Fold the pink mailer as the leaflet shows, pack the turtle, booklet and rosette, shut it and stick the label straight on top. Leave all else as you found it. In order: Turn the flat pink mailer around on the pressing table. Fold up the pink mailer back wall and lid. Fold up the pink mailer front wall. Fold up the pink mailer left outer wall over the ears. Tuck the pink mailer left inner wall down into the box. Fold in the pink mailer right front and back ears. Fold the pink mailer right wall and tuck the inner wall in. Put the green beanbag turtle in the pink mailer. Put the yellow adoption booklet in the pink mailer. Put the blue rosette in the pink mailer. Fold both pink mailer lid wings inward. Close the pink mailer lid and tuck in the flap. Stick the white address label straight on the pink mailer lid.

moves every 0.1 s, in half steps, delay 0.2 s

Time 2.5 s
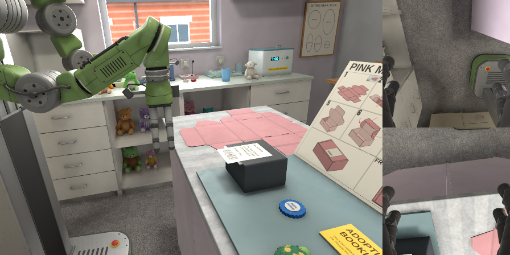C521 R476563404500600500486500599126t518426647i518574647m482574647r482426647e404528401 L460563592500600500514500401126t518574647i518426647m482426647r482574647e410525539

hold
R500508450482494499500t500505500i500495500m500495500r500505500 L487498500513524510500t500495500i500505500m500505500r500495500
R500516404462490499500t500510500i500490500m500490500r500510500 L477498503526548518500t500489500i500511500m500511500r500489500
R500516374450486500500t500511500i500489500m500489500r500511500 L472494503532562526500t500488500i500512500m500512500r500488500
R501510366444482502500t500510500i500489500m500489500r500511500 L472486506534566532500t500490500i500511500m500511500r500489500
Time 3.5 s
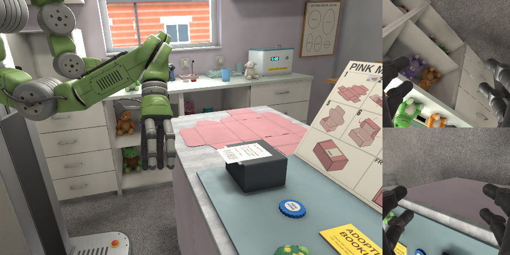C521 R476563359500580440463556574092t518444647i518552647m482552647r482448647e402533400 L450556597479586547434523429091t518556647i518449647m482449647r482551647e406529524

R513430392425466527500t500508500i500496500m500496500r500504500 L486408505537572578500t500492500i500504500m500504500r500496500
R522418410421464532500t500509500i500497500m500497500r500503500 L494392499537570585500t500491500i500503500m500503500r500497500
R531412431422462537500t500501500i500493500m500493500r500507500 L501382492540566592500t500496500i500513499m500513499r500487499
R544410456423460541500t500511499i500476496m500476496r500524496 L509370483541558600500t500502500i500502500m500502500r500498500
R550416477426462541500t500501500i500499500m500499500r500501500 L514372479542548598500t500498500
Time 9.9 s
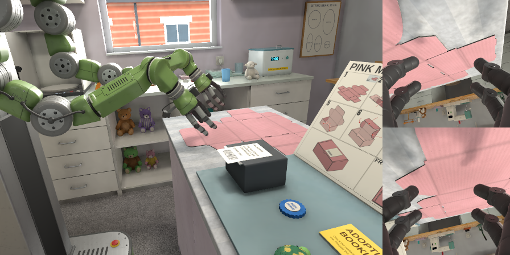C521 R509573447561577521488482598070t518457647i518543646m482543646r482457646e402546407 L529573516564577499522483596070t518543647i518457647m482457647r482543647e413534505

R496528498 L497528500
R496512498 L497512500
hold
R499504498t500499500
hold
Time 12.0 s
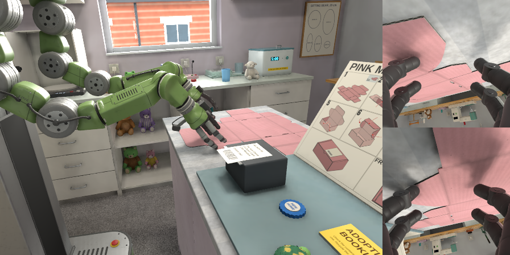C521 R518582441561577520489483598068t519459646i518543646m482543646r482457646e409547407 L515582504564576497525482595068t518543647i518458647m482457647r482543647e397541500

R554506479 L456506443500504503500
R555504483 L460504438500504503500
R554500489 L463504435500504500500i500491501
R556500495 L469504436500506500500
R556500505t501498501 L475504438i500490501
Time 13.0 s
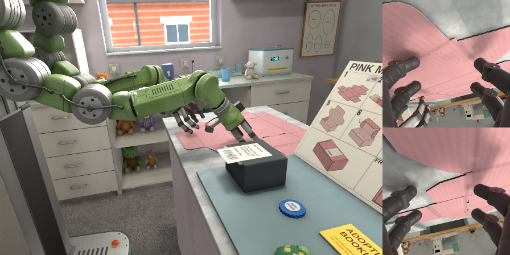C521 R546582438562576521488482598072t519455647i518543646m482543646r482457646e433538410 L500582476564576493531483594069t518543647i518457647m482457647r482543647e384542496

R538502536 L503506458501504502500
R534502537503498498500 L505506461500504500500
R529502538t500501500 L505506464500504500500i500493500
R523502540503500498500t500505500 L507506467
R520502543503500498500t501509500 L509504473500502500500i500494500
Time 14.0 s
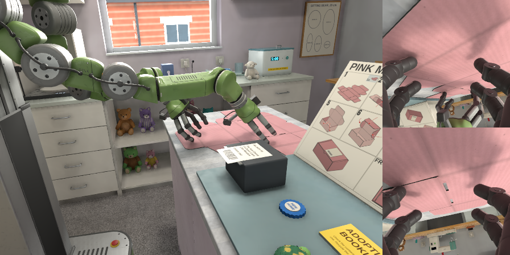C521 R561582454563575520488483598074t519453646i518543646m482543646r482457646e449525420 L502582458564577490535483592072t518543647i518455646m482457647r482543647e390541491

Rt500506500 Li500499501
Rt500501500 L499506498i500501501
Rt500498501 Li500501501
Rt500495501 Li500501501
Rt501493501 Li500501501
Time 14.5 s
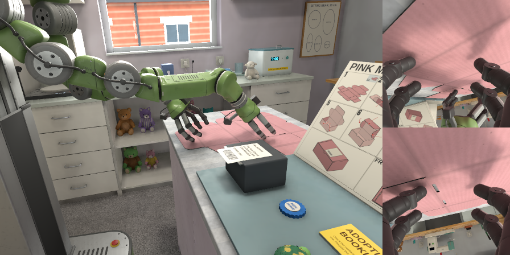C521 R562582455563574522487482598059t518468646i518543646m482543646r482457646e449526420 L502582458563577490535483592073t518543647i518454647m482457647r482543647e391541492

Rt501491501 Li500502501
Rt501490501
Rt501489500 Li500503500
Rt501488500 Li500504500
Rt501488500
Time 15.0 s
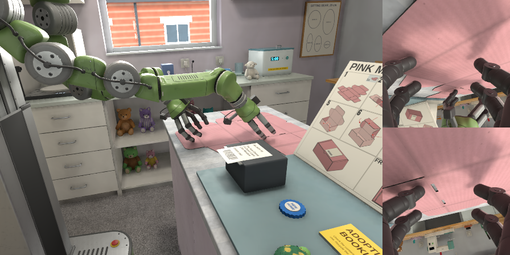C521 R562582456563574522487482597062t518465646i518543646m482543646r482457646e449526419 L502582458563577490535483592073t518543647i518454647m482457647r482543647e391541492

R498504497t500489500i500501500m500501500r500499500 L498502501i500504500
R494494495t500483500i500507500m500507500r500493500 L498490501i500505500
R488482494t500477499i500512500m500512500r500488500 L499474506
R481462495t501473497i500516500m500516500r500484500 L499456521500496500500i500501500
R472446493503504498500t500483499i500518500m500518500r500482500 L495450546498490501500i500499500
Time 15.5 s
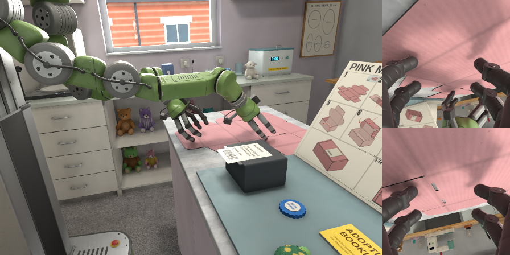C521 R561581455563575522487482598081t518449646i518546647m482546647r482454647e447526419 L502581459563577490535483592069t518543647i518458647m482457647r482543647e390541492

R461448492508520494500t500492501i500518500m500518500r500482500 L491462584494482502500i500498500
R454458490513538490500t499498503i500515500m500515500r500485500 L490476616492476503500
R447470490519560485500t500497502 L491488633494472505500
R443478488524574482500t500498501 L492488637494472505500
R441484485526582478500 L492488637492470503500
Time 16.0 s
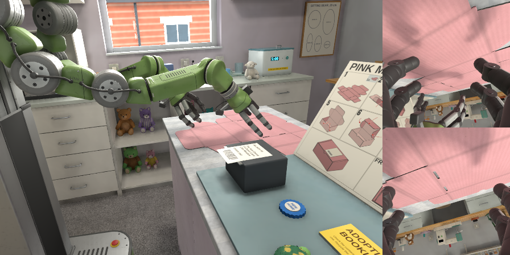C521 R554571453568571517499477597126t519427646i518571647m482571647r482429647e438532418 L501572474563578494525487596069t518543647i518458647m482457647r482543647e388539495

R442482486527584479500t500501500 L492488634492470503500
R446484491531584481500 L491488633494470505500
R453486501535582483500 L492488634494472505500
R461496515542578488500 L492486634494472505500
R468498524548574491500 L493488629494472505500
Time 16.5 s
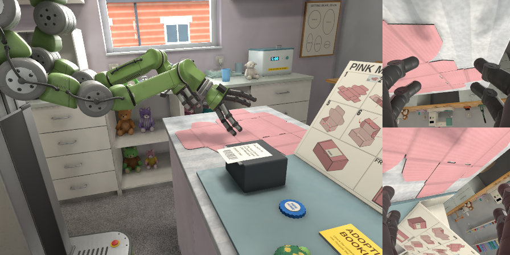C521 R540566449578560481554452570126t519426647i518574647m482574647r482426647e425539423 L500570509560580504500494600070t518543647i518457647m482457647r482543647e388538500

R472502529552572493500 L492488612494474505500
R473502531554570494500 L493492586495480504500
R473504528555568496500 L494494548498488501500
R474506525559566498500 L497496515
R477512523564560501500
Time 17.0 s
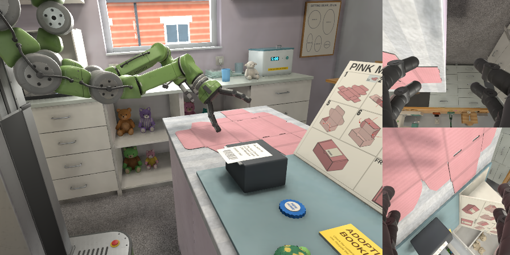C521 R531567455561568459573432493126t519426647i518574647m482574647r482426647e432529435 L499567542554583512478501597070t518543647i518457647m482457647r482543647e395534507

R480518520571554504500
R480526520573550507500 L498498497
R482528519575548506500
R482528519573546507500 L499498498
R482526516568542506500
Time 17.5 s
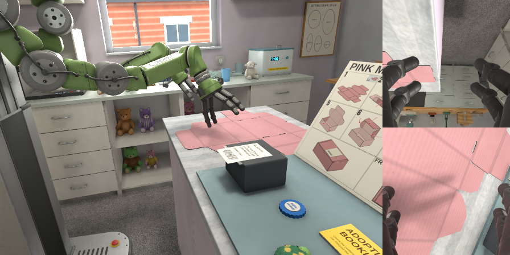C521 R525573463542588480553458426126t519426647i518574647m482574647r482426647e434527432 L499567542554583513477500597070t518543647i518457647m482457647r482543647e395534507

R487518513551532504500
R490512507532520503500
R495504504516508501500
hold
R499498498500500500500
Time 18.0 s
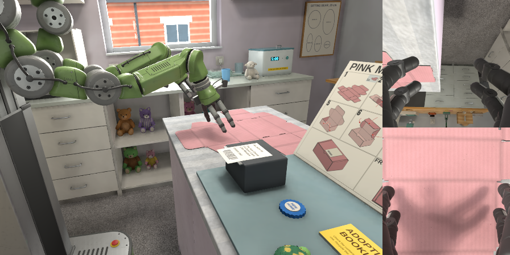C521 R522578467538592510528499404126t519426647i518574647m482574647r482426647e431532425 L499567542554583513477500597070t518543647i518457647m482457647r482543647e395534507

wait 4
L498498497
hold
hold
L499496498
Rt500498499i500502499m500502499r500498499
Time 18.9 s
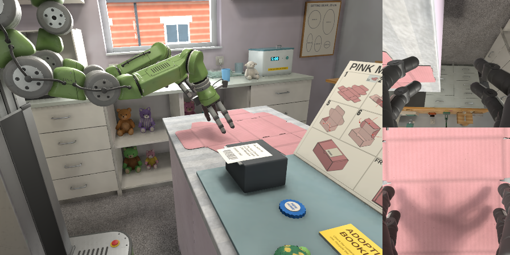C521 R522578467538592511528500404126t519426647i518574647m482574647r482426647e431532425 L499567542554583513477500597070t518543647i518457647m482457647r482543647e395534507

Rt500490494i500510495m500510495r500490495
Rt500481487i500520488m500520488r500480488
Rt500477483i500524484m500524484r500476484
Rt500482486i500520486m500520486r500480486
hold
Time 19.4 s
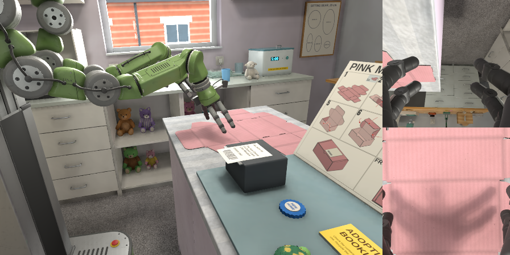C521 R522578467538592511528500404126t519412638i518587640m482587640r482413640e431532425 L499567542554583513477500597070t518543647i518457647m482457647r482543647e395534507

hold
hold
R499500498
R499510498
R498520497
R496536498
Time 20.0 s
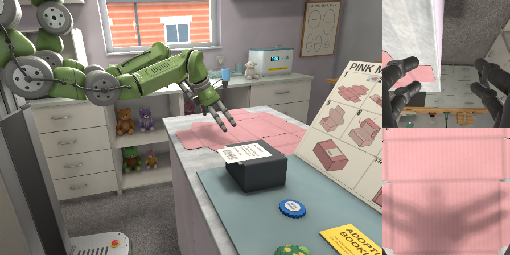C521 R522578467538592511528500404126t519399627i518602629m482602629r482398629e431532425 L499567542554583513477500597070t518543647i518457647m482457647r482543647e395534507

R497544500
R497544500
R499532498
R498522497
R499510498
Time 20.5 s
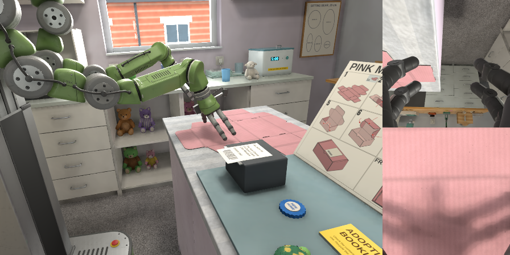C521 R522588467538592511528500404126t519399627i518602629m482602629r482398629e430535424 L499567542554583513477500597070t518543647i518457647m482457647r482543647e395534507

hold
Rr500501500
L499500498
hold
R498504497m500499500
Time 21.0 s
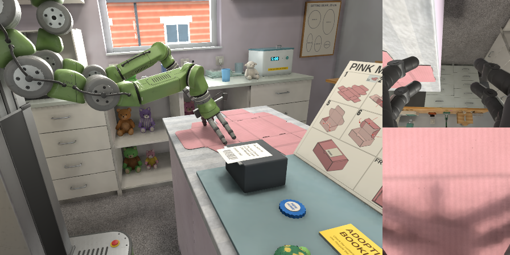C521 R522590467538592511528500404126t519399627i518602629m482603628r482398628e430535424 L499567542554583513477500597070t518543647i518457647m482457647r482543647e395534507

hold
R498506497
R496506498500498500500
R493506498500494500500
R488506497498486501500
R485508497498482501500
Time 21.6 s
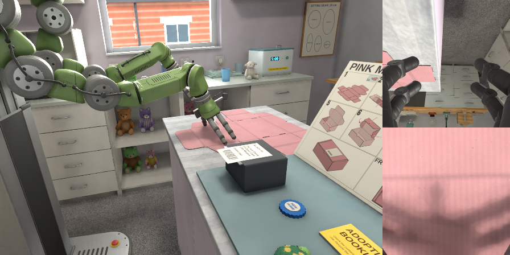C521 R522590467538592512529500404126t519399627i518602629m482602629r482398629e430535424 L499567542554583513477500597070t518543647i518457647m482457647r482543647e395534507

R484508495498478504500r500499499
R481506492498474504500
R483506491500474503500
R487506490498478501500r500499499
R493506490m500501499
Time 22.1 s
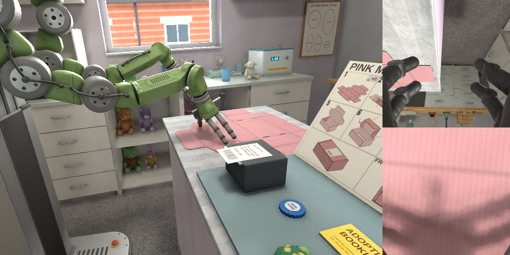C521 R519590467534593516542500409126t519399627i518602629m482602629r482398629e429536422 L499567542554583513477500597070t518543647i518457647m482457647r482543647e395534507

hold
Rm500502498r500499499
hold
hold
R498494497m500503498
R501482494502498499500m500503497e503504498
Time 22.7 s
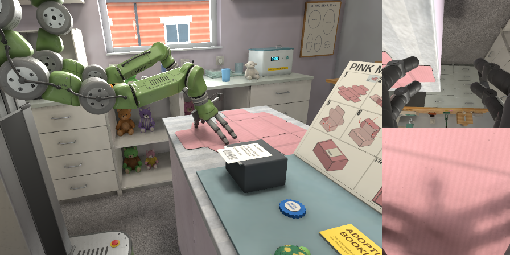C521 R518590466532593518550500413126t519399627i518602629m482601629r482397628e428536421 L499567542554583513477500597070t518543647i518457647m482457647r482543647e395534507

R517472492506506495500e502506499 Le500494500
R536468488513516490500m500499500r500500499e509504496
R552468483518524484500m500501499r500499500e510498490
R560478480519528483500r500499499
R563480480520528480500
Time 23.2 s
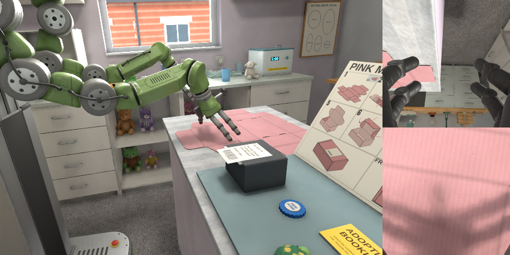C521 R523585464538590521544502410126t519399627i518602629m482600630r482399630e429537420 L499567542554583513477500597070t518543647i518457647m482457647r482543647e395533507

R560488480518526481500
R545502486513520485500 L499498498
R524520492508512491500
R509526496504506495500
R500522497
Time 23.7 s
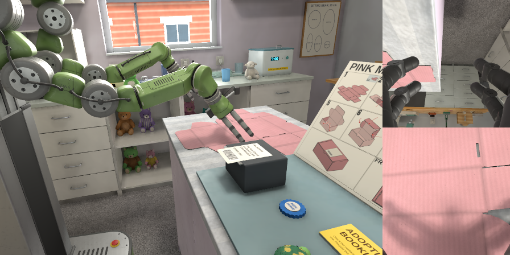C521 R538582460554581523525511404126t519399627i518602629m482601629r482399629e431538418 L499567542554583513477500597070t518543647i518457647m482457647r482543647e395533507

R497514500
R497506500502500499500
hold
Rm500501499
R497502500
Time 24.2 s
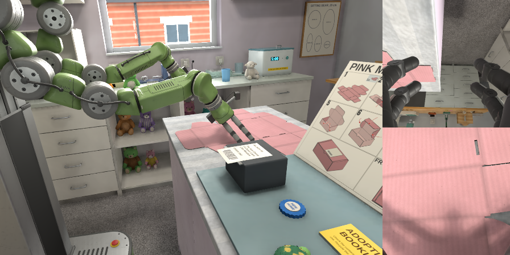C521 R538586460556579523523511403126t519399627i518602629m482602629r482399629e431539418 L499567542554583513477500597070t518543647i518457647m482457647r482543647e395533507

R495504506
R491504514m500502499
R483504518m500501499
R476504518
R463502518
R451502518m500498502
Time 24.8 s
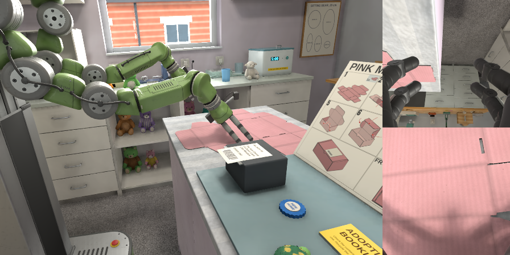C521 R537587462556579523523511403126t519399627i518602629m482605626r482399629e430539419 L499567542554583513477500597070t518543647i518457647m482457647r482543647e395533507

R433506521m500497502
R428506525
R426506529m500496503
R429506532m500497502
R429508536
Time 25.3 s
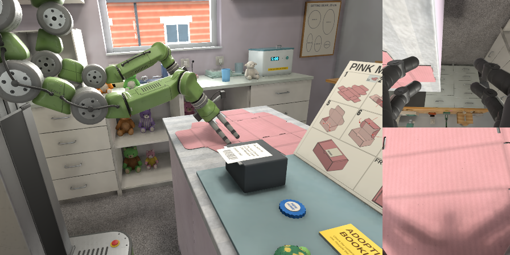C521 R523586468557579522524510403126t519399627i518602629m482603628r482399629e418544418 L499567542554583513477500597070t518543647i518457647m482457647r482543647e395533507

R432508537
R438508535
R447506533
R459506526
R473504518m500497502
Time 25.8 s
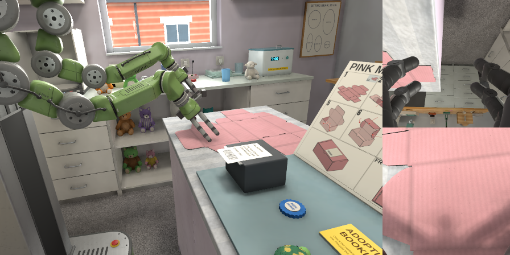C521 R508586477557579522524510403126t519399627i518602629m482603628r482399629e410546418 L499567542554583513477500597070t518543647i518457647m482457647r482543647e395533507

R488494507
R502482499
R522470489
R544466479m500501499
R571474464m500503498
